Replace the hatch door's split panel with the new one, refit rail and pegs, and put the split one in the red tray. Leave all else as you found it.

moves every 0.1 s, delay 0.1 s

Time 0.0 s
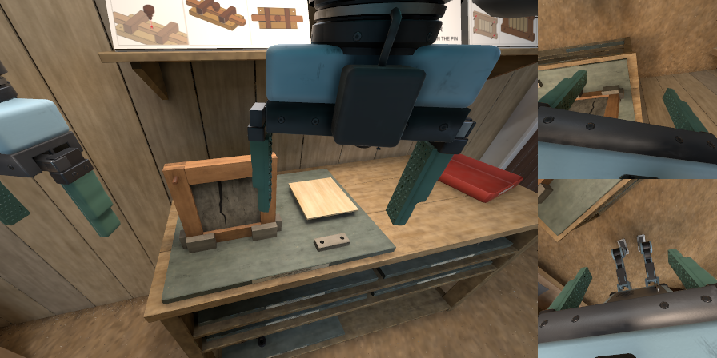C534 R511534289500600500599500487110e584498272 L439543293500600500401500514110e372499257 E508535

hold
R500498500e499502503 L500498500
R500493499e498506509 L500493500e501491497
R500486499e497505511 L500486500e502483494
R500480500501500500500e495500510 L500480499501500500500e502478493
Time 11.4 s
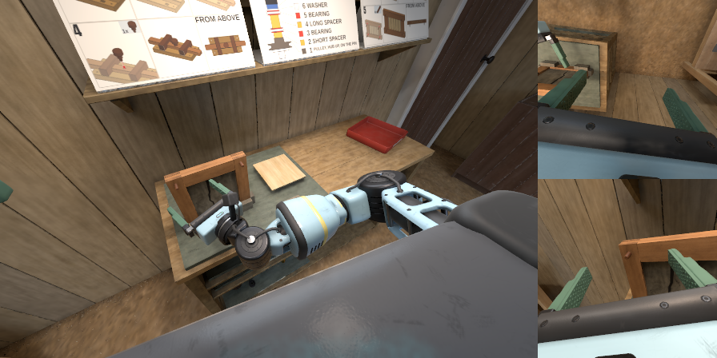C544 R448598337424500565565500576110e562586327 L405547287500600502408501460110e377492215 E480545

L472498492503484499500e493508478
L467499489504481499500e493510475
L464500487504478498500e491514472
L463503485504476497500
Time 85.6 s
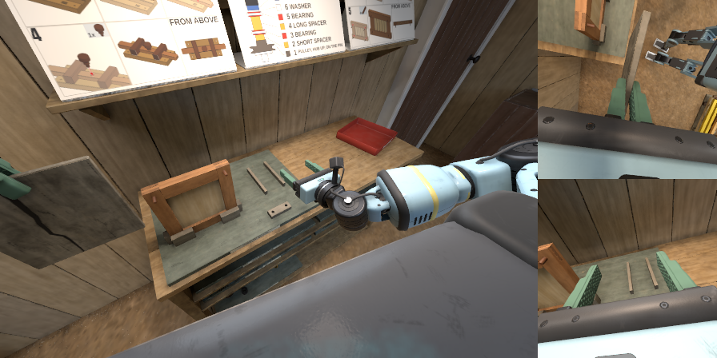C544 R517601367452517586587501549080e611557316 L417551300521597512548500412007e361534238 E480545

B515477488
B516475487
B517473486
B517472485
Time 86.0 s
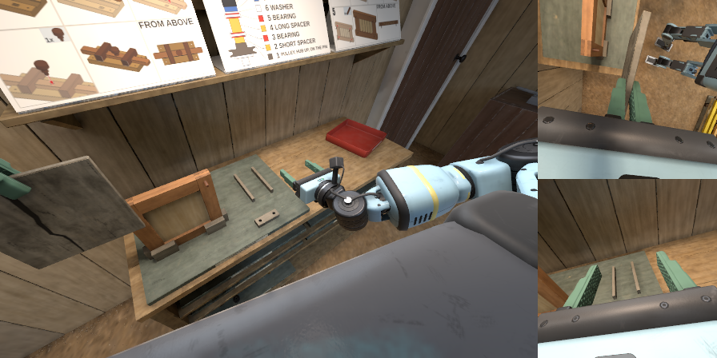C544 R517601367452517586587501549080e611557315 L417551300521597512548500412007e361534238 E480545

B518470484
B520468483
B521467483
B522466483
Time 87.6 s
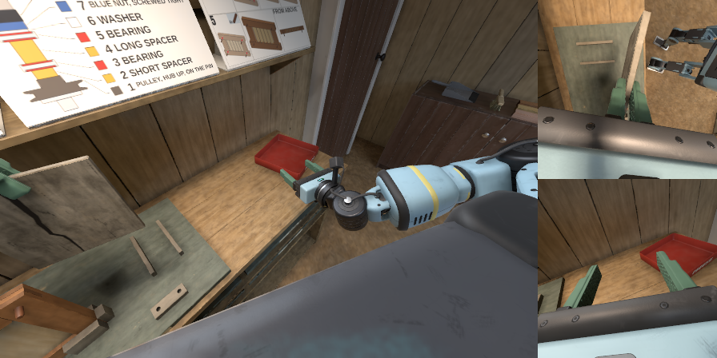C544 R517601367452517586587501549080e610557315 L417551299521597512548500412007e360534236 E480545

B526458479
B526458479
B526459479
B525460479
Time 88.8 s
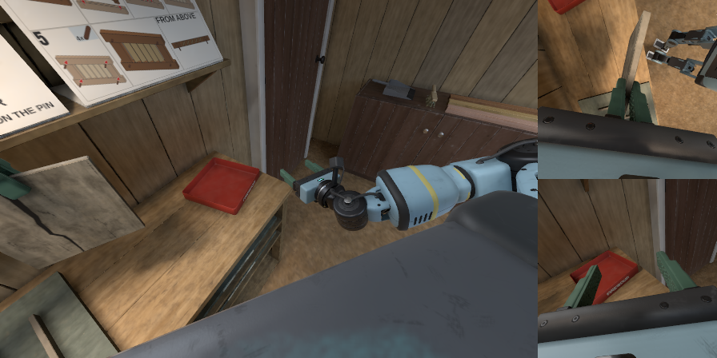C544 R517601367452517586587501549080e611557315 L417551300521597512548500412007e361534237 E480545

B520468484
B519470485
B518471485
B517473486
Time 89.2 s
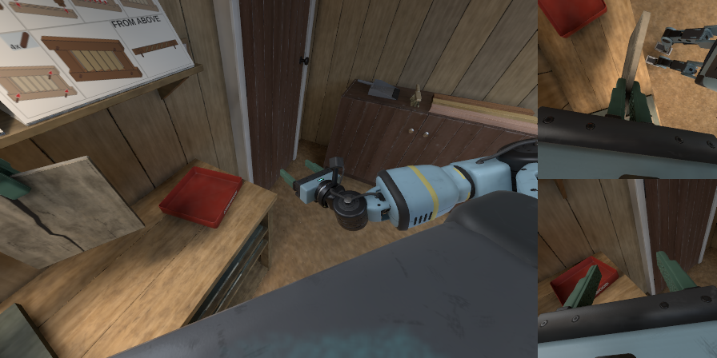C544 R517601367452517586587501549080e611557315 L416551299521597512548500412007e361534237 E480545

B516475487
B515477488
B514478488
B513480489
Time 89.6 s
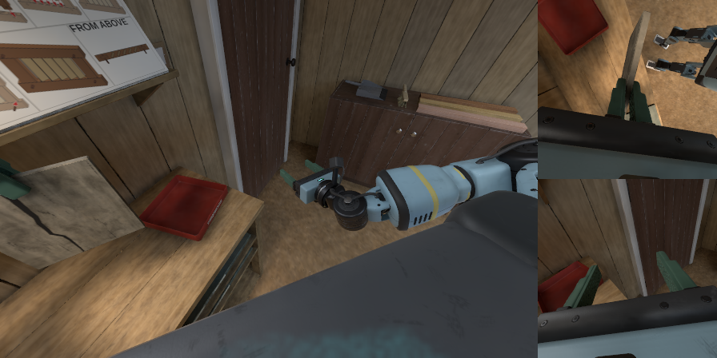C544 R517601367452517586587501549080e611557315 L416551299521597512548500412007e361534238 E480545

B512482491
B510484492
B509486493
B507488494
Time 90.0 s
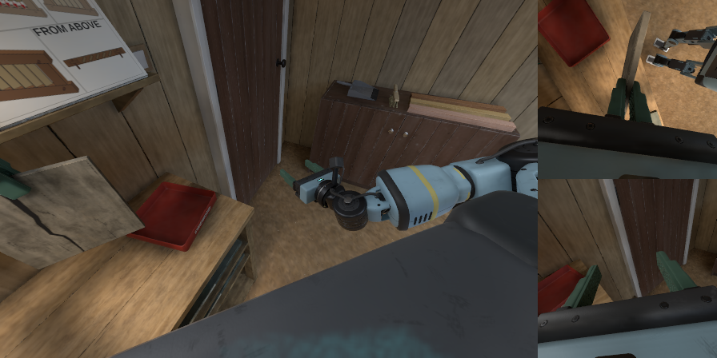C544 R517601367452517586587501549080e611557315 L416551299521597512548500412007e361534238 E480545

B506491495
B505493496
B504495497
B502496498
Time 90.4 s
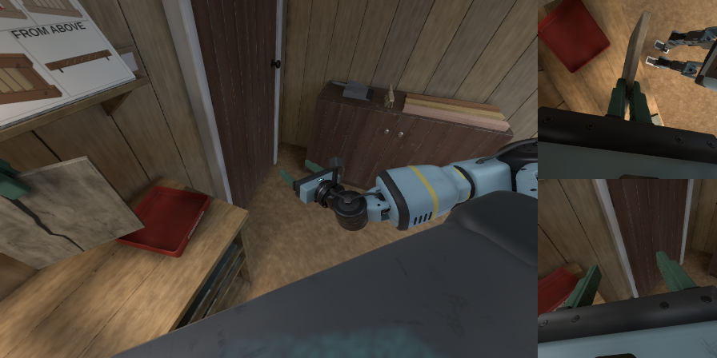C544 R517601367452517586587501549080e612557316 L416551299521597512548500412007e362534239 E480545

hold
hold
hold
hold
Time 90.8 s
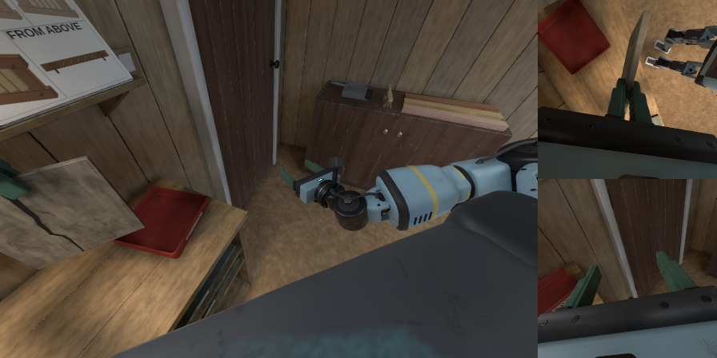C544 R517601367452517586587501549080e612557316 L416551300521597512548500412007e362534240 E480545

hold
hold
hold
hold
L499501501
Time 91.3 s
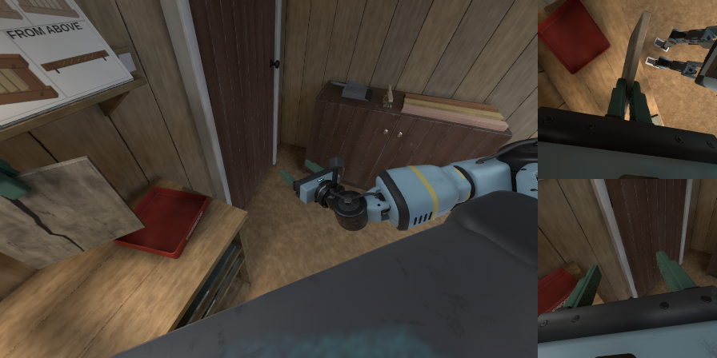C544 R517601367452517586587501549080e612557316 L416551300521597512548500412007e362534240 E480545

L498510510502497503500
L497520520504493506500
L496529528506491508500
L495534534507490509500
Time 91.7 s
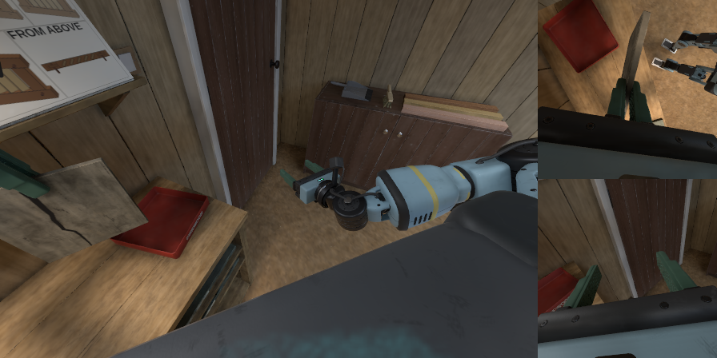C544 R517601367452517586587501549080e612557316 L416557305514597517554507416007e362535241 E480545

L494537536508489510500
L493537536508488510500
L493537536508488510500
L494537536508488511500
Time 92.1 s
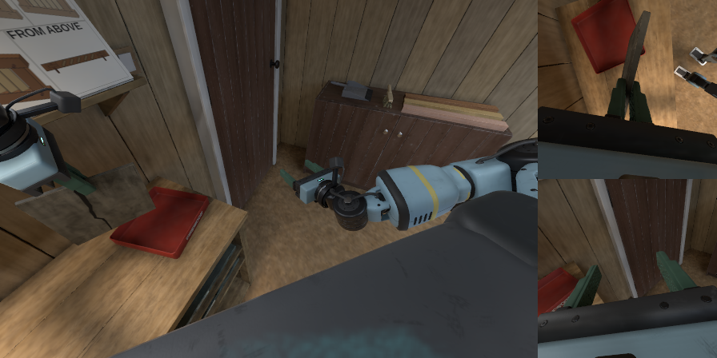C544 R517601367452517586587501549080e612557316 L413572320497596529564524427007e365540248 E480545

L494536536508488511500
L494536536508488510500e514511523
L493536535508489510500
L493536535508489511500
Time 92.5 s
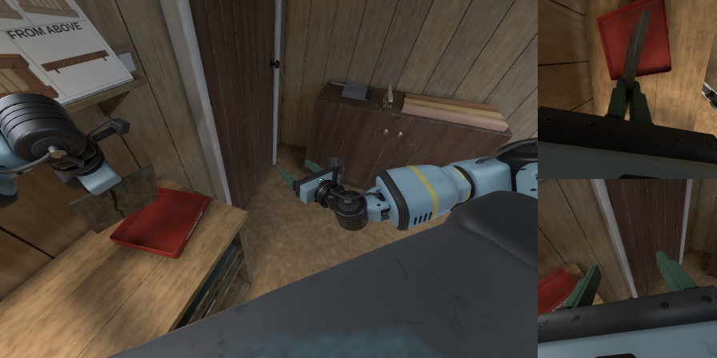C544 R517601367452517586587501549080e612557316 L411588336477590537571541443007e370545258 E480545

L493537535508488511500
L494536535508488511500
L494535535508488510500
L494534534508489510500
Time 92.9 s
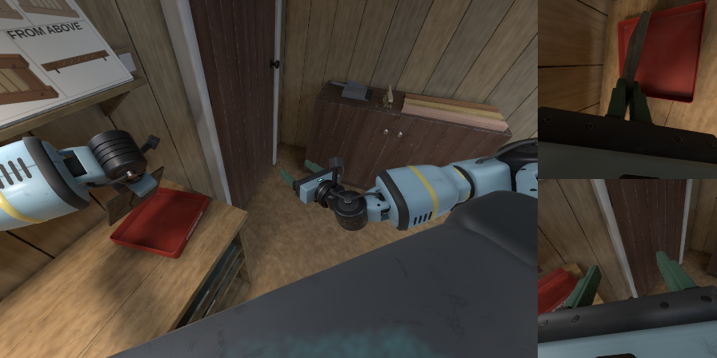C544 R517601367452517586587501549080e612557316 L408604351457581541572558461007e379552269 E480545

L494534533508489511500
L494532531508489510500
L496525525507492508500
L497517518505494506500
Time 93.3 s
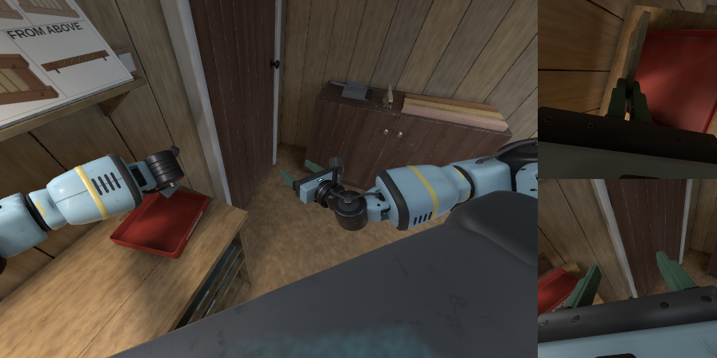C544 R517601367452517586587501549080e612557316 L405619365440569540568571479007e394562279 E480545

L498509509
L499503503501499502500
hold
hold
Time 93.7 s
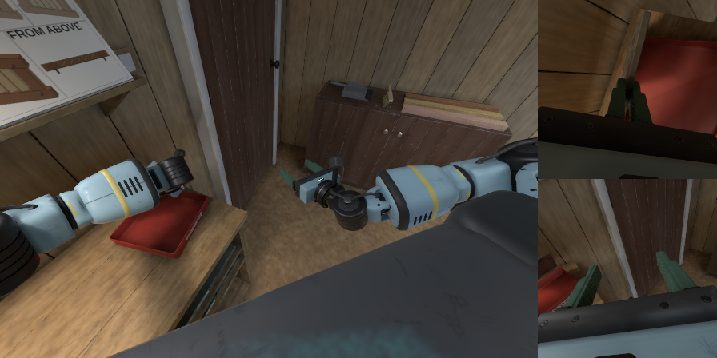C544 R517601367452517586587501549080e612557316 L405622368436565541565574484007e401565283 E480545

L502511495501500503500
L504522490502500507500e506507501
L506530486502500509500e511506504
L505528487502500509500e514504506
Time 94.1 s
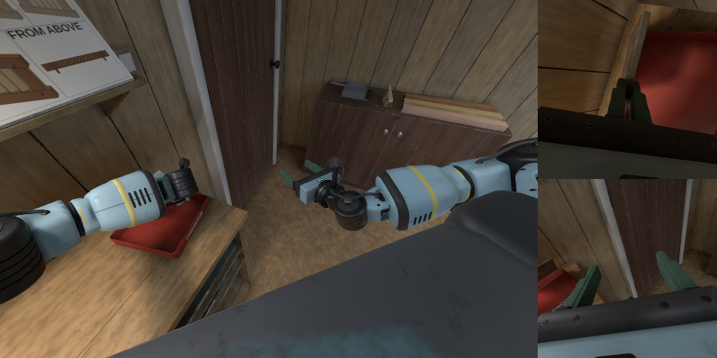C544 R517601367452517586587501549080e612557316 L406629365432560542560579486007e402568283 E480545

L504530487501499508500e515511504
L504527490501499507500e515516502
L503521494501500506500e515512502
L501515498501500504524e514505503
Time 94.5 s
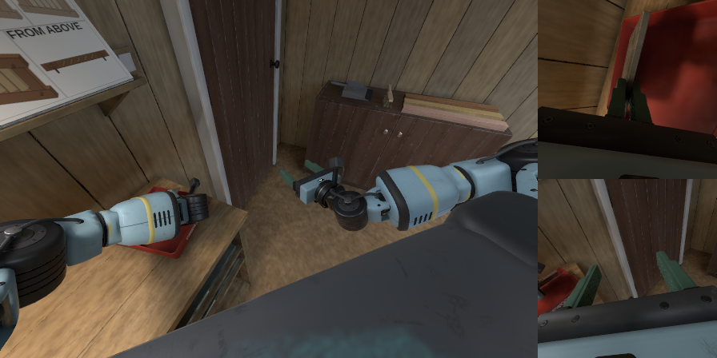C544 R517601367452517586587501549080e612557316 L408641360425551542551585488007e408572284 E480545

L501509499501500502500e509501503
hold
L500500500
L499500500500500499508
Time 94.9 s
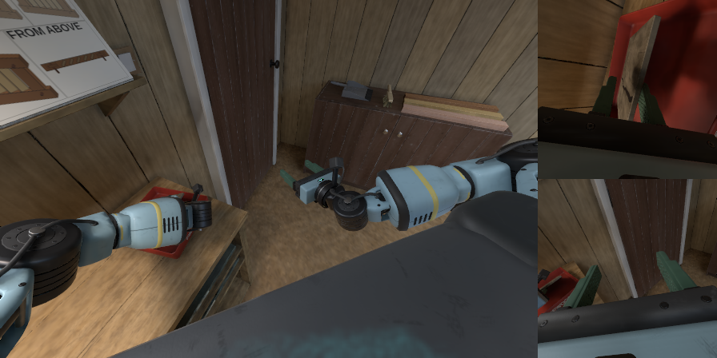C544 R517601367452517586587501549080e612557316 L408644360424549543549587489031e412573285 E480545

L500505500499500495500
L501510500498500491512
L502515500497500487500
L503518499496500485506
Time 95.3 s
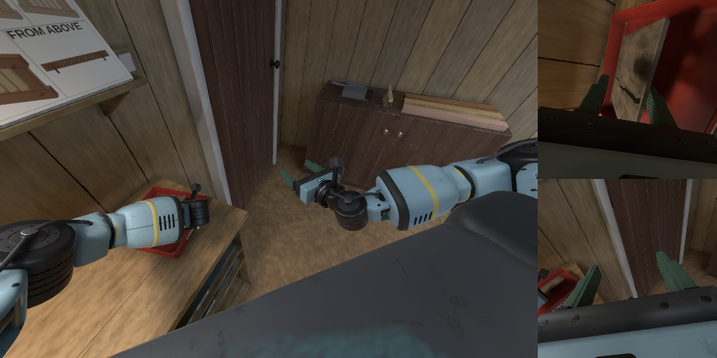C544 R517601367452517586587501549080e612557316 L408647360429556542556581487052e410573285 E480545

L501519499496500485500
L502518500497500487500
L503516499498500490500
L505512499499501492500
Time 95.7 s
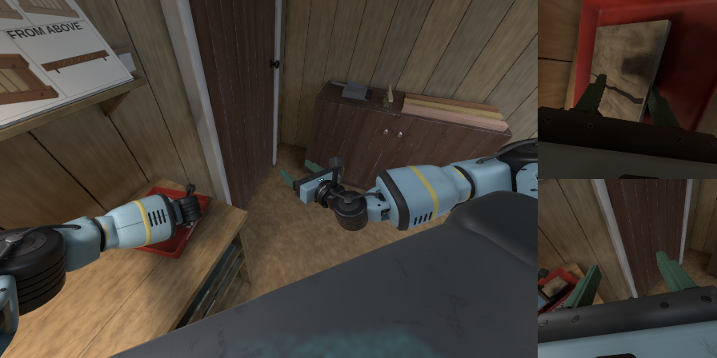C544 R517601367452517586587501549080e612557316 L409655360442572538572567483058e407575283 E480545

L507508499498501492500
L508504498498500491500
L508502498498500491500
L507502498498500493500
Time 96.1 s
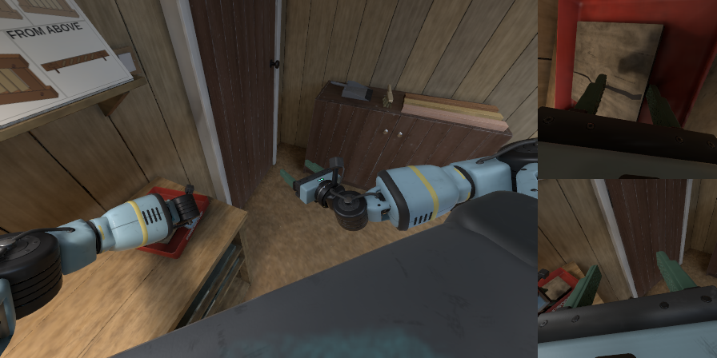C544 R517601367452517586587501549080e612557316 L412658359451579536580558481058e405576282 E480545

L505501499499500496500
hold
hold
hold
L503487499
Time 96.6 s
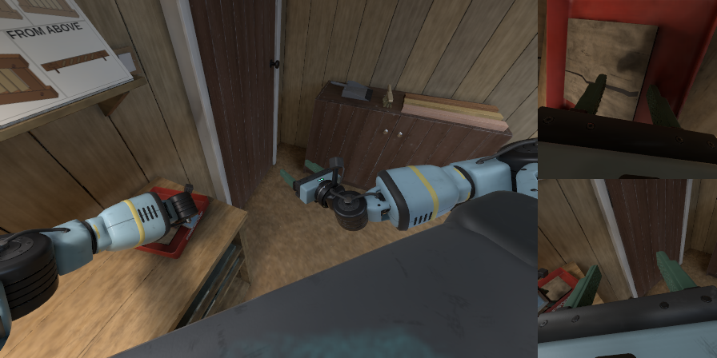C544 R517601367452517586587501549080e612557316 L414658359455582535582553480058e404576281 E480545

L506474499
L509464499
L513461497
L519459496
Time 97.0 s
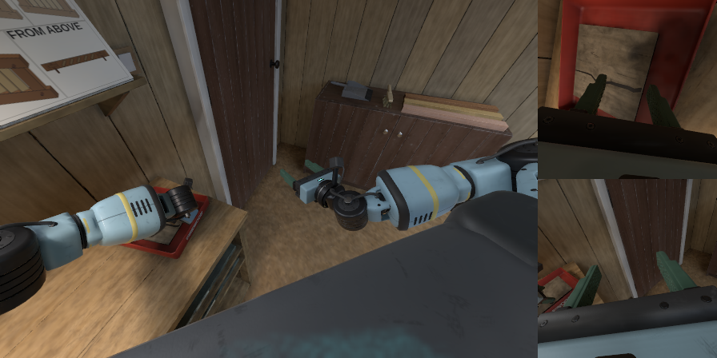C544 R517601367452517586587501549080e612557316 L416649358455582536582553480058e401570281 E480545

L524461494
L529463494
L529467494500499499500
L524474495
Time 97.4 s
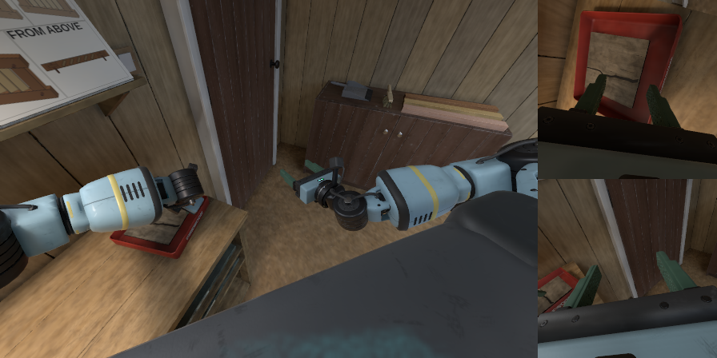C544 R517601367452517586587501549080e612557316 L426632356455582536582553480058e400562283 E480545

L517481496
L509490498
hold
hold
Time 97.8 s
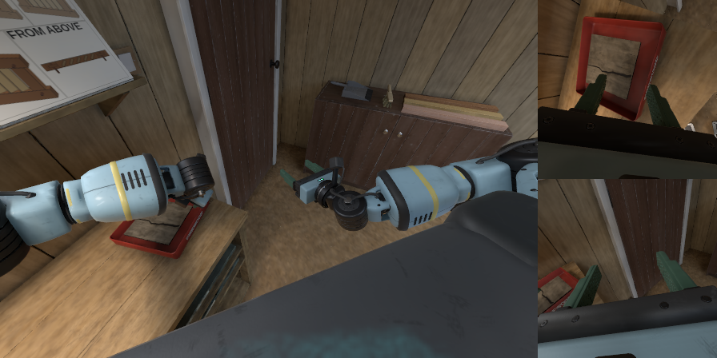C544 R517601367452517586587501549080e612557316 L434623354456582536583553481058e402558285 E480545

hold
hold
hold
hold
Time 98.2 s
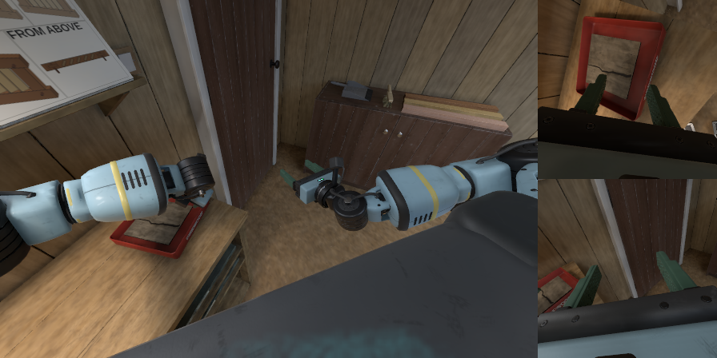C544 R517601367452517586587501549080e612557316 L433623354456582535583553481058e402558285 E480545

hold
hold
hold
hold
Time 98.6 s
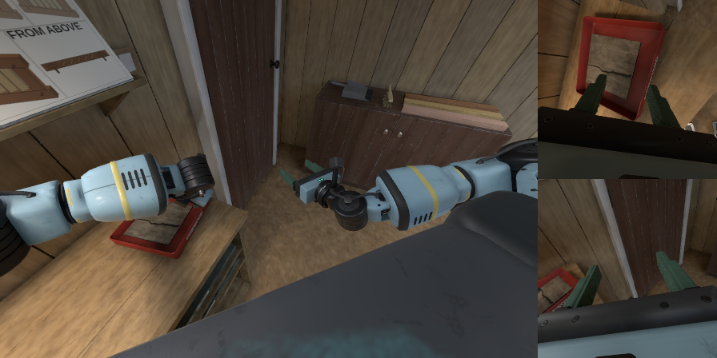C544 R517601367452517586587501549080e612557316 L433623354456582535583553481058e402558285 E480545

done
